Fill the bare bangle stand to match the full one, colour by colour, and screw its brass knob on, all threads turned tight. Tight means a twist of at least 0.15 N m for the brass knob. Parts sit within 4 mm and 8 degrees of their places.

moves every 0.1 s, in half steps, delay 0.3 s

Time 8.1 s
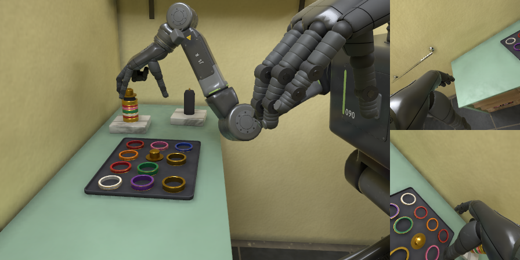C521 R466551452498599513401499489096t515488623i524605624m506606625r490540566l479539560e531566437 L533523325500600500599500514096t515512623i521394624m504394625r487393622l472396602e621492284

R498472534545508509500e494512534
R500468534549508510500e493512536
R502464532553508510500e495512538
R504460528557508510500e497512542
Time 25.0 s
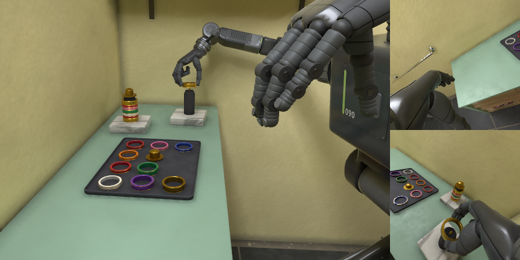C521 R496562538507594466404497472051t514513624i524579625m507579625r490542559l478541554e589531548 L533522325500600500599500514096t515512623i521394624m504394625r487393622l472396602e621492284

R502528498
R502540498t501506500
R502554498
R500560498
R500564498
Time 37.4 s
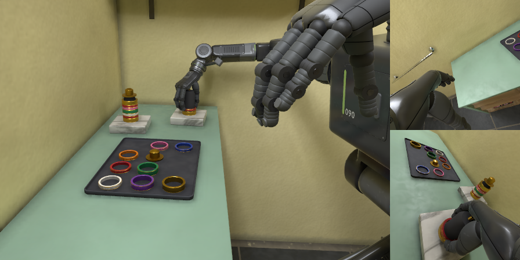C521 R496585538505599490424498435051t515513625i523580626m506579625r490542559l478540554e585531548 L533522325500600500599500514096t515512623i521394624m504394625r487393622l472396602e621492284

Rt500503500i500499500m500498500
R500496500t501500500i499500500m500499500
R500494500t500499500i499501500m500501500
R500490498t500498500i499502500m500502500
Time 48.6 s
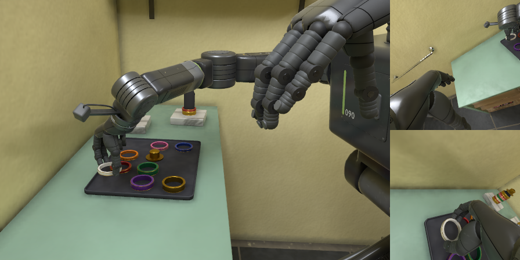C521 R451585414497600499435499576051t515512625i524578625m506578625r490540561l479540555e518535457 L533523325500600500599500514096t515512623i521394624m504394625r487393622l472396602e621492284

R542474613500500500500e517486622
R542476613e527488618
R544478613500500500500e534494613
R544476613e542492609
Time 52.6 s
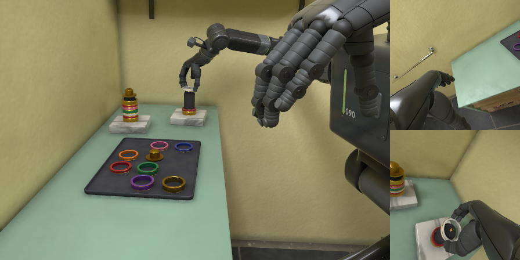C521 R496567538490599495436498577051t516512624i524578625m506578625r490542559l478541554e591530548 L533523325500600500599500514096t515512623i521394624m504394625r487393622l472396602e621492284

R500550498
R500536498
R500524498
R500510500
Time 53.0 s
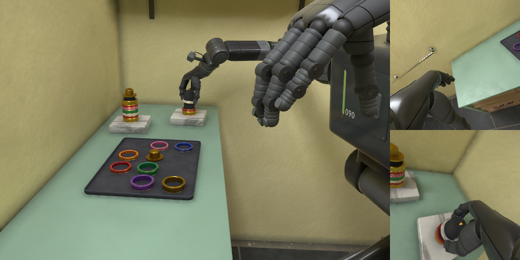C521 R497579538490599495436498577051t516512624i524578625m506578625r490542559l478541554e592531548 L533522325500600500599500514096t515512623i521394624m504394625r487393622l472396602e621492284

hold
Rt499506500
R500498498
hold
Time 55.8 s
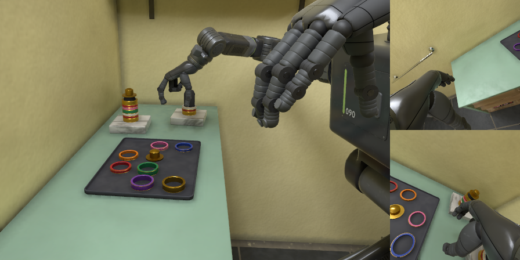C521 R485568488496600491402498522065t515507624i524587626m507587625r490541566l479539560e569529543 L533523325500600500599500514096t515512623i521394624m504394625r487393622l472396602e621492284

R479516404500462500500
R479520402500462500500
R477520400500462502500
R476520396498460502500e436504449
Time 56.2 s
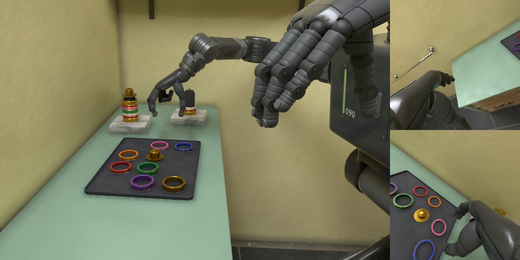C521 R481571473499600491400498498065t515507624i524587626m507587625r490541566l479539560e558529538 L533522325500600500599500514096t515512623i521394624m504394625r487393622l472396602e621492284

R478524394500462500500
R477530398500466500500
R481536408500472500500
R483538427498478502500
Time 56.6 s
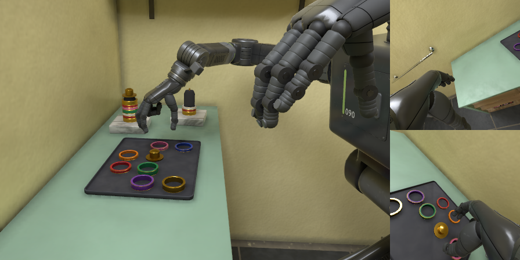C521 R476577450502600491405499468065t515507624i524587626m507587625r490541566l479539560e545531529 L533523325500600500599500514096t515512623i521394624m504394625r487393622l472396602e621492284

R490534447498486502500
R495528466
R497516482
hold
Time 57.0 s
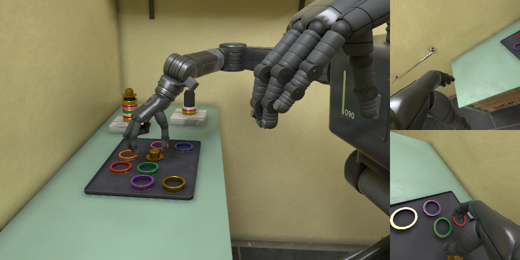C521 R472584432504600491413499451065t515507624i524587626m507587625r490541566l479539560e534534517 L533523325500600500599500514096t515512623i521394624m504394625r487393622l472396602e621492284

hold
R502498502500500500500
L502498502
R502500502
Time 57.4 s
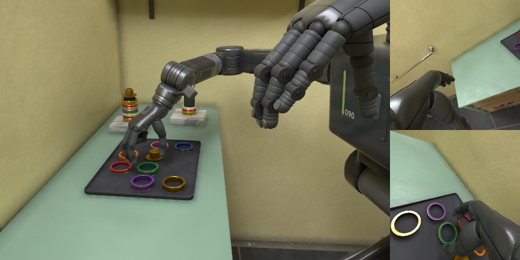C521 R471587429504600491414498450065t515507624i524587626m507587625r490541566l479539560e532536513 L533523325500600500599500514096t515512623i521394624m504394625r487393622l472396602e621492284

R500506502
R500516504
R500526504502500502500
R500532504e500506498
R500528502
R502522502
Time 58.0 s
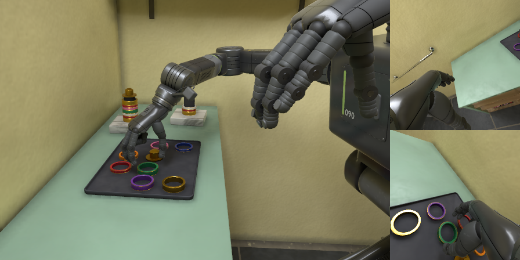C521 R471589429504600491414499449065t515507624i524587626m507587625r490541566l479539560e532537513 L533523325500600500599500514096t515512623i521394624m504394625r487393622l472396602e621492284

R502516502
R502510502
hold
hold
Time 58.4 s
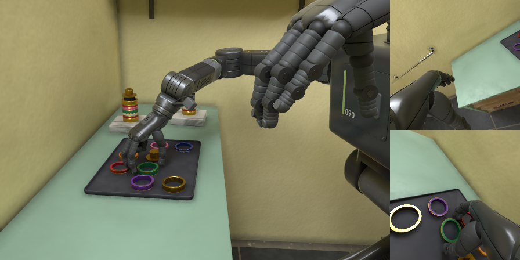C521 R471595429503600492414498450065t515507624i524587626m507587625r490541566l479539560e532538513 L533523325500600500599500514096t515512623i521394624m504394625r487393622l472396602e621492284

Rt500506500i500495500m500494500
Rt500511500i500489500m500490500
Rt500505500i500499500m500498500
Rt500507500i500499500m500498500r500500497l500500497
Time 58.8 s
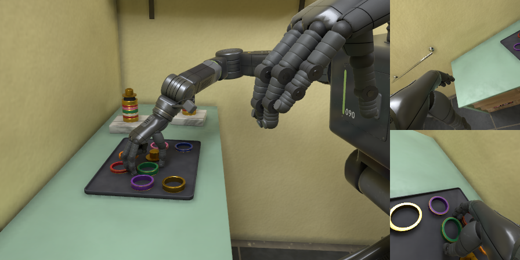C521 R471596429503600492414498450065t515507624i524587626m507587625r490541566l479539560e532539513 L533523325500600500599500514096t515512623i521394624m504394625r487393622l472396602e621492284

R502496500i499499500l501500497
R502484500t500507500m500497500r500500497
R502466502i500497500m500496500r500500497l501501498
R504444506i500496499l500500498
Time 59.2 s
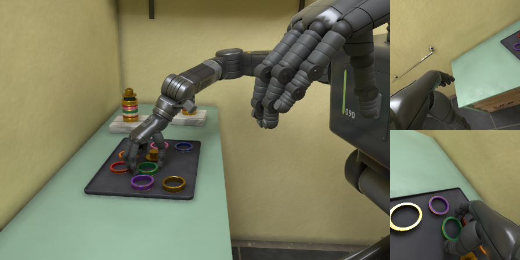C521 R471596429503600492414498450054t515513625i524582626m507581625r490541564l479539558e532539513 L533523325500600500599500514096t515512623i521394624m504394625r487393622l472396602e621492284

R507430521t500505499r499501498l500500498
R511424545t500506499r499501498l500501498
R519432572i500498500
R523448596498502498500
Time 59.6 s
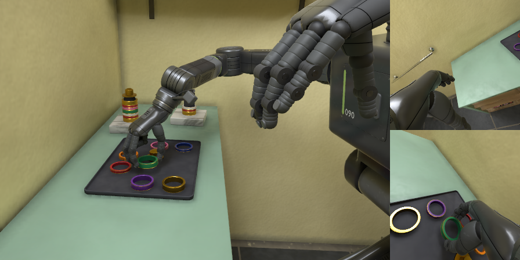C521 R471591430503600492414498449051t515514625i524580626m507580626r491541561l479540555e532537514 L533523325500600500599500514096t515512623i521394624m504394625r487393622l472396602e621492284

R526462610e569482571
R528468614e575486568
R528470614e578490562
R528470612
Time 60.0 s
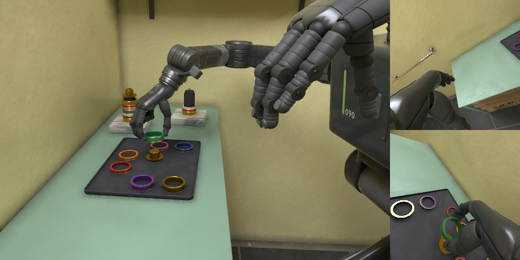C521 R475577445503600491413498450051t515514624i524580625m507580626r490541559l479541554e540532523 L533523325500600500599500514096t515512623i521394624m504394625r487393622l472396602e621492284

R528472614498502498500
R528468612
R528468614
R528470614
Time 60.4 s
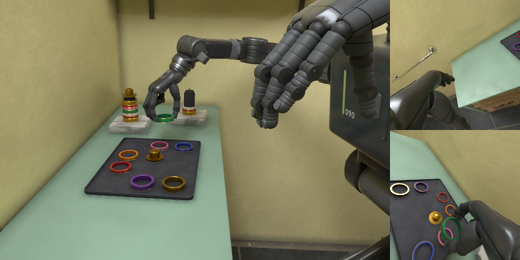C521 R480571468503600491413498450051t515514624i524580625m507580626r490541559l479541554e555530536 L533523325500600500599500514096t515512623i521394624m504394625r487393622l472396602e621492284

R528470614
R528470612500502498500
R528470614
R526474614498502500500
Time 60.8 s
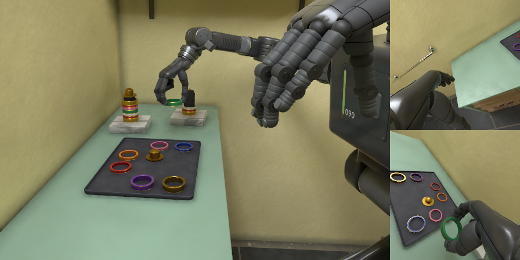C521 R485565491503599490413498451051t515514624i524580625m507580626r490541559l479541554e570530544 L533522325500600500599500514096t515512623i521394624m504394625r487393622l472396602e621492284

R526482612
R526492612
R524500604500500498500
R522506588
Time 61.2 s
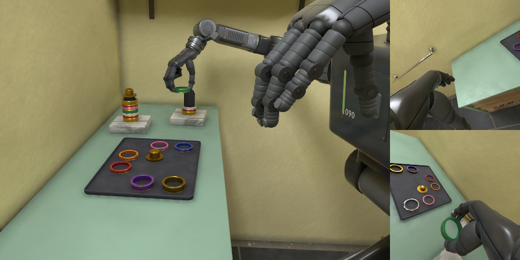C521 R490560514503599489412498452051t515514624i524580625m507580626r490541559l479541554e582530547 L533522325500600500599500514096t515512623i521394624m504394625r487393622l472396602e621492284

R517508565
R511508545
R506504525
R503502510
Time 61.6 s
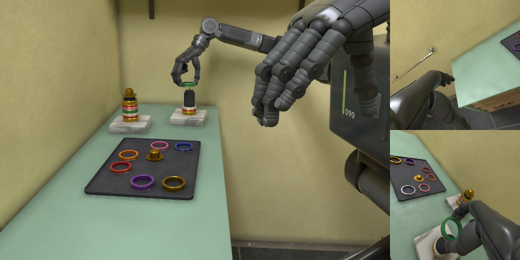C521 R495560534504599488412498452051t515514624i524580625m507580626r490541559l479541554e588530548 L533522325500600500599500514096t515512623i521394624m504394625r487393622l472396602e621492284

hold
hold
hold
R500504498
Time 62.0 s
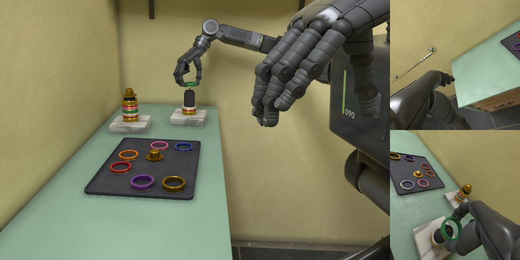C521 R496562539504599488412498452051t515514624i524580625m507580626r490541559l479541554e589530548 L533522325500600500599500514096t515512623i521394624m504394625r487393622l472396602e621492284

R500512498
R500526498
R500538498
R500552498
R500558498
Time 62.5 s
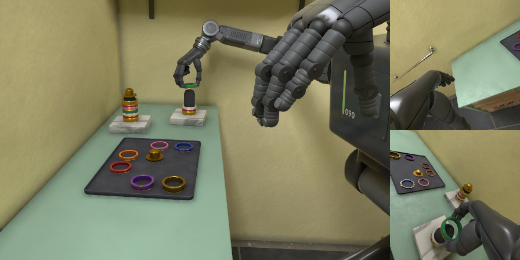C521 R496564539504599489412498452051t515514624i524580625m507580626r490541559l479541554e589530548 L533522325500600500599500514096t515512623i521394624m504394625r487393622l472396602e621492284

R500554498
R500546498
R500534498
R500520498
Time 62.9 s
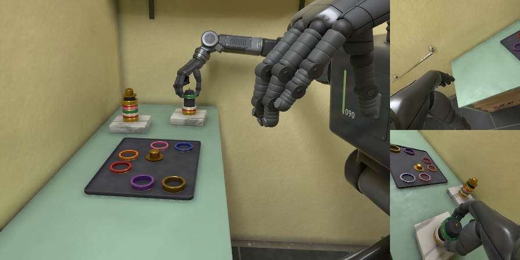C521 R496573539504599489412498452051t515514624i524580625m507580626r490541559l479541554e590530548 L533522325500600500599500514096t515512623i521394624m504394625r487393622l472396602e621492284

R500508498
hold
hold
hold
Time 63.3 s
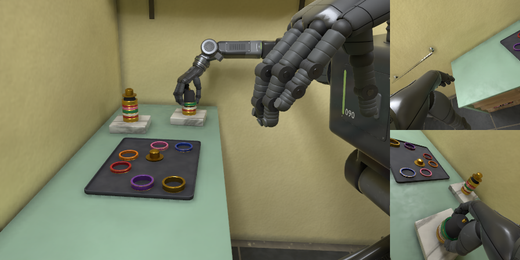C521 R496581538504599488412498453051t515514624i524580625m507580626r490541559l479541554e591530548 L533522325500600500599500514096t515512623i521394624m504394625r487393622l472396602e621492284

Rt501503500i500499500m500498499
R500496498t501500500i500499500m500499500
R500494498t500499500i500501500m500501500
R500490498t499498500i500502500m500502500
R500480500t499498500i500503500m500503500
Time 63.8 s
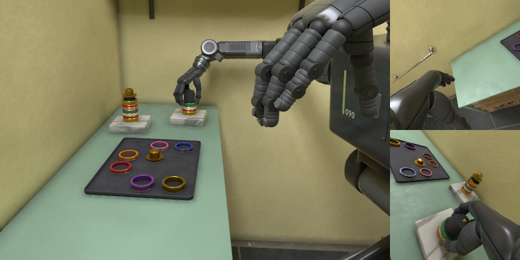C521 R497581538504599489412498452052t515514624i524581625m507580625r490541559l479541554e591530548 L533522325500600500599500514096t515512623i521394624m504394625r487393622l472396602e621492284

R500466500t500497500i500503500m500503500
R500442498t500495500i500504500m500505500r500500502l500500502
R500422496t500496500r500500503l500498503
R497414486500502500500r500500504
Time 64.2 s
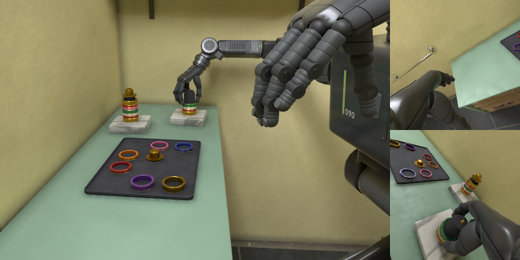C521 R497579538504599489412498452056t515512624i524583625m507582625r490541559l479541554e591530548 L533522325500600500599500514096t515512623i521394624m504394625r487393622l472396602e621492284

R490424471l501499503
R482460441502502500500r500500502
R474498416504504500500r500500502
R469524399504504500500l500500502
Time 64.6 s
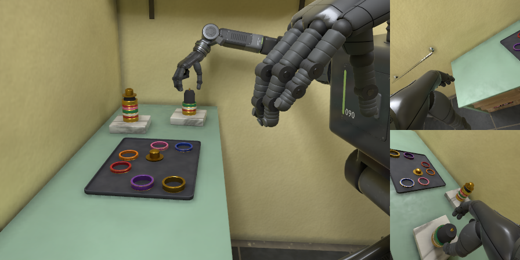C521 R496564537504599488412498453064t515507624i524586625m507587625r490541563l478539557e590530548 L533522325500600500599500514096t515512623i521394624m504394625r487393622l472396602e621492284

R465530397504506500500
R468534395504506502500r500499501
R468534393504506502500
R468534393502506502500r500499501
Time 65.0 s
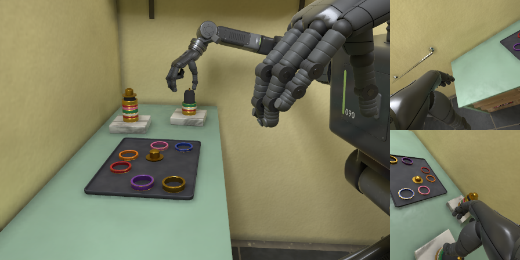C521 R491564521504599491411499455065t515507624i524586625m507587625r490541565l479539559e586530548 L533522325500600500599500514096t515512623i521394624m504394625r487393622l472396602e621492284

R466532393502506502500
R468534395504506502500e437508479
R469536397504506502500e432508473
R469538401504504502500e430510469
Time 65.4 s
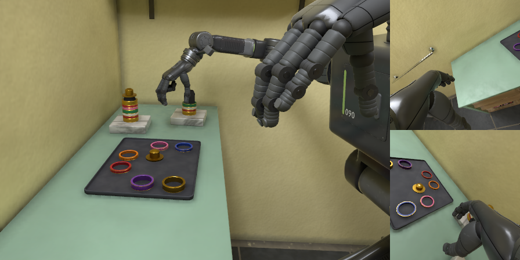C521 R485570503502600493409499459065t515507624i524586625m507587625r490540566l478539560e577531546 L533522325500600500599500514096t515512623i521394624m504394625r487393622l472396602e621492284

R473544410502504502500e434516467
R477544424502504502500
R482538443
R489530461
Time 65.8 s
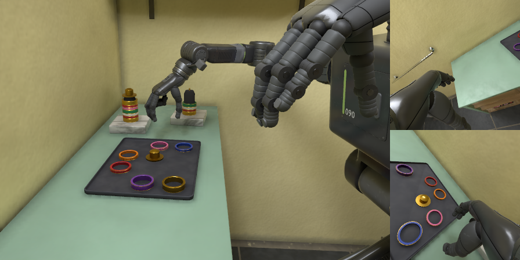C521 R478578482501600495407499462065t515507624i524586625m507587625r490540566l479539560e563533541 L533522325500600500599500514096t515512623i521394624m504394625r487393622l472396602e621492284

R494522475
R499510490
hold
R502498500
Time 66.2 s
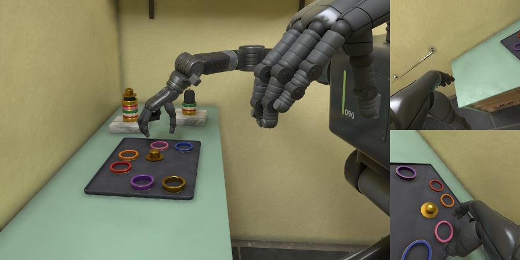C521 R474587469501600496407499464065t515507624i524586625m507587625r490540566l479539560e554537535 L533523325500600500599500514096t515512623i521394624m504394625r487393622l472396602e621492284

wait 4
R502498502
hold
hold
hold
